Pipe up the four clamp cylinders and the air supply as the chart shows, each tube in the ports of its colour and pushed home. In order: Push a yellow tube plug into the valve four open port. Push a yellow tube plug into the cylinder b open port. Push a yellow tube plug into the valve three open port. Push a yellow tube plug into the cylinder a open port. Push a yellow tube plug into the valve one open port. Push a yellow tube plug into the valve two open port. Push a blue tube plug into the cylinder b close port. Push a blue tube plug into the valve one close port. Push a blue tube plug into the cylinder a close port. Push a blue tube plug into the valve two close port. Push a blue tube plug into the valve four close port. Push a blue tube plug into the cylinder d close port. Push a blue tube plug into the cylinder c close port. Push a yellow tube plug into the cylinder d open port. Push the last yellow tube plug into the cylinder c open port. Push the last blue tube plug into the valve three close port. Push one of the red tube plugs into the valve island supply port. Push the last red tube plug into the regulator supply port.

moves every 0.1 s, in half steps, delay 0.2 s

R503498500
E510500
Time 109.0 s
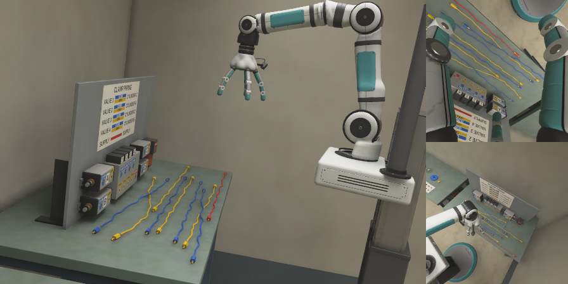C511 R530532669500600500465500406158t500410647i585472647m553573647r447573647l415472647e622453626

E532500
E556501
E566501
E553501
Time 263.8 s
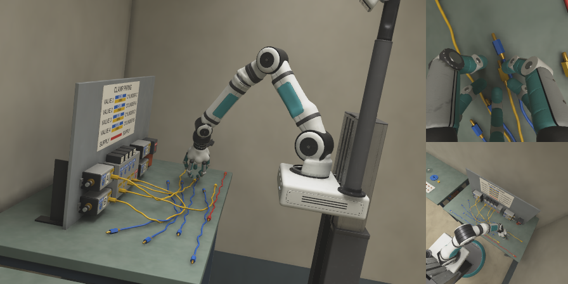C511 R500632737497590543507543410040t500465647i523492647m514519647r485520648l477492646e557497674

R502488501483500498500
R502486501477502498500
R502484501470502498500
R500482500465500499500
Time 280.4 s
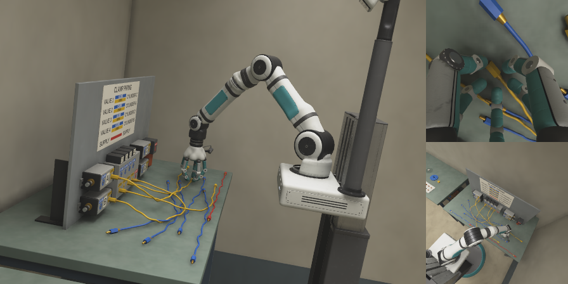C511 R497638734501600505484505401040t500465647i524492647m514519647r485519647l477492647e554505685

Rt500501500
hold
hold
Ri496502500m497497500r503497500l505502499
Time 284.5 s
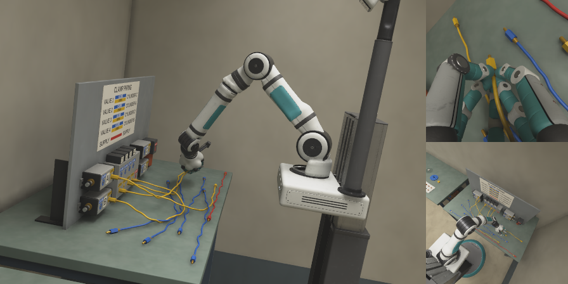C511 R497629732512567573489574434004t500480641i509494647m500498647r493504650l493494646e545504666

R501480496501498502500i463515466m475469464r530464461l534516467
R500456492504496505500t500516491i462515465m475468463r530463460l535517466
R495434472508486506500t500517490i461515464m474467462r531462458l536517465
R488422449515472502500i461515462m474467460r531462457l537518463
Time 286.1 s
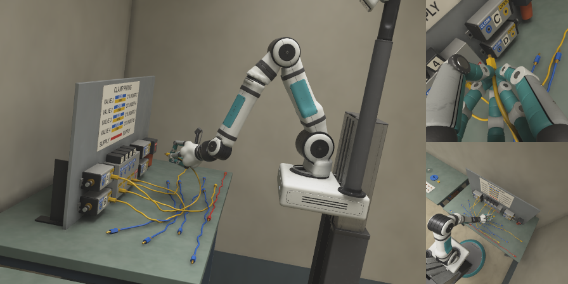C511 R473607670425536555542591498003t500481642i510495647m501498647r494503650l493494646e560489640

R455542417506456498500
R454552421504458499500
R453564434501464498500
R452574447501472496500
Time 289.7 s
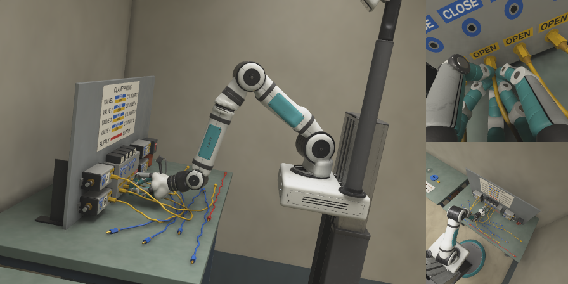C511 R445633645410537522541589520003t500481641i510495647m501499647r494504650l493494646e533513636

hold
Rm471463452
hold
Ri458515457m472464454r533459451l539518458
R481500505t500513493i469512472m480474471r525469468l529514473
R485500504t500501501i494503491m496496490r510491487l502504492
R489500505t500492505i515496499m514521500r492515496l482497500
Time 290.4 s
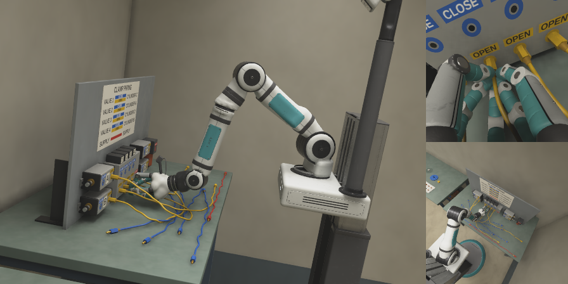C511 R445633645410537522541589521003t500481641i510496647m500499647r494504651l494495646e533514636

R493502504t500489506i518495500m517525500r489519498l478496501
Rt500486508i517493503m519527500r491515498l477495504
Rt500485508i509497502m509514501l481496503
Rt500484509i503499501m503504501l485497502
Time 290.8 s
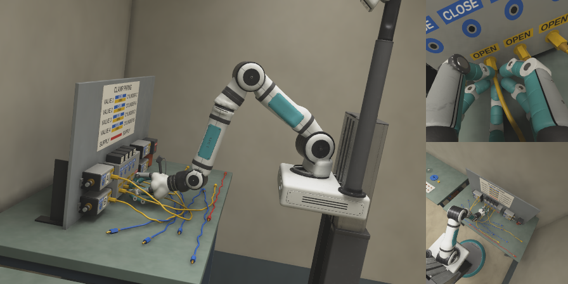C511 R445633645410537522541589520030t500481641i524492646m514520646r485519648l479492645e533513636

Rt500496502m499498501l488496502
Rt500503498r499505500
R501500498t500505497r499506500
R507496496t500504498i499500500r499507500l491495503
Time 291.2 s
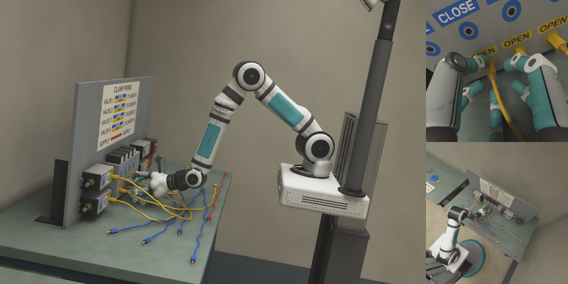C511 R444633646410538522542589519041t500469648i527491647m517523647r484519646l472493645e533513637

R517494493r499508501
R526492491r499507501l493495503
R536482488
R539468485l495499502
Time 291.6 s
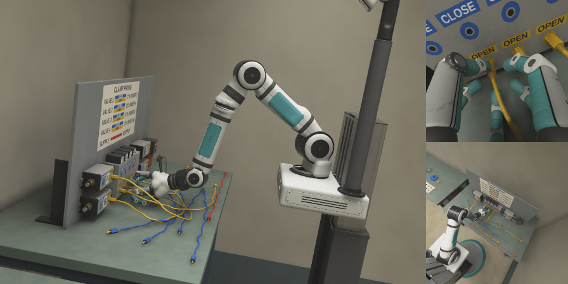C511 R447632646410538522542589520042t500472646i527491647m517523647r483525646l470489647e535511636

R539452485r500498500l497500501
R536440486r501496500l504502499
R536430482491504505500l507503498
R539422475482510509500l507503498
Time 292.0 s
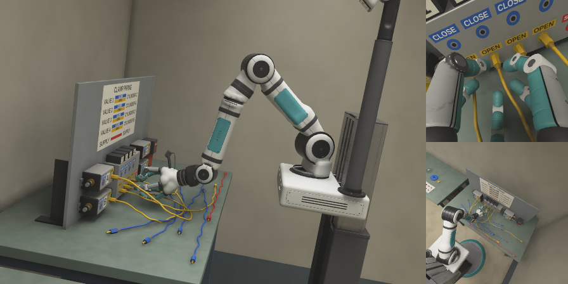C511 R455623642410537522542589520042t500472646i527491647m517523647r483525646l466488648e543503634

R534426464461522517500r500499500
R527438453438536523500
R518454445426544526500
R511466443424546527500
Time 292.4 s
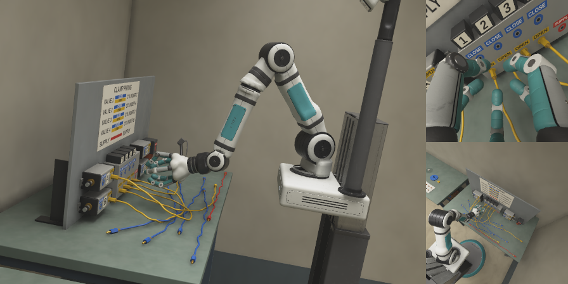C511 R462608634410534526532594487041t500472646i527491647m517523647r484523646l473491647e557493630

R506474445424546527500
R504480447424546527500
R503484449426548526500
R499488451427548528500
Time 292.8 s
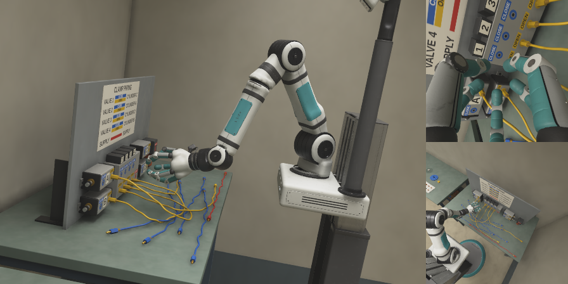C511 R463602621415535539494568427041t500472646i526491647m517523647r484523646l473491647e562492622

R498490453427550528500
R498492455429550528500
R496492455431552527500
R495494458431554527500
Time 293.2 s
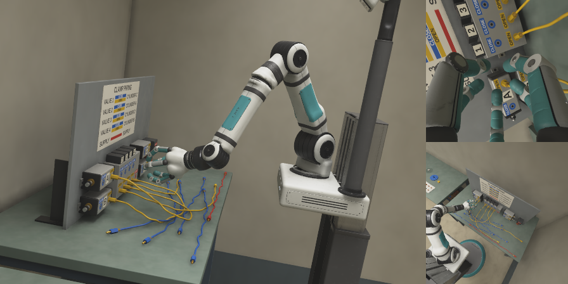C511 R463600612423541548458524412041t500472646i526491647m517523647r484523646l473491647e562493616

R495496460431556529500
R495498460433556529500
R493500460435558526500
R492500463434558524500
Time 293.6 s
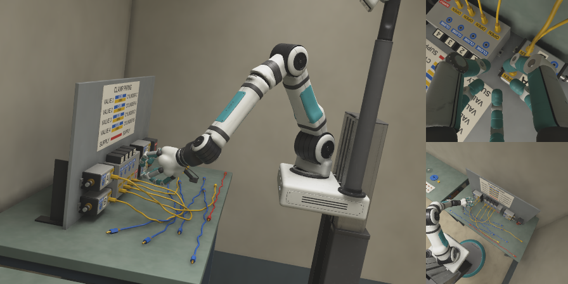C511 R462600602434552554426471439041t500472646i526491647m517523647r483523646l473491647e561496612

R492502463436560524500
R492502465438564523500
R491504465439566521500
R489506466441568520500
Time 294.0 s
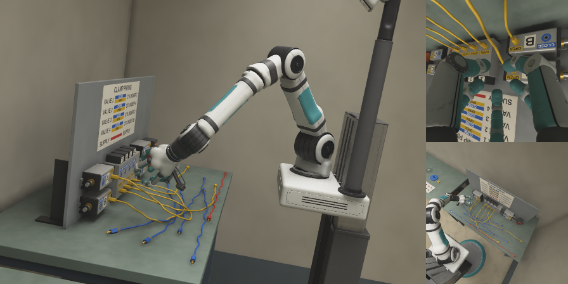C511 R460602593451570552421439507041t500472646i526491647m517523647r483523646l473491647e558498610

R488508464443570518500
R488512464444570515500
R487512466445572513500
R485516467447574510500
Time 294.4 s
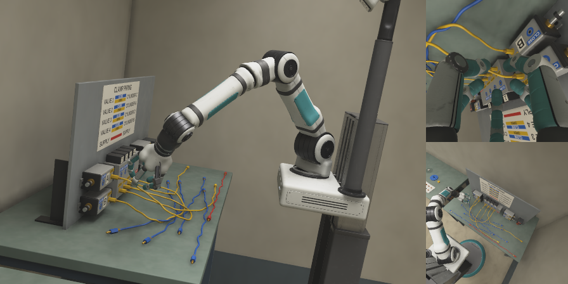C511 R457604585464583543445444562041t500472646i526491647m517523647r483523646l473491647e553502609

R483520467450576505500
R483524467451578503500
R479528470454580500500
R478532473456580498500
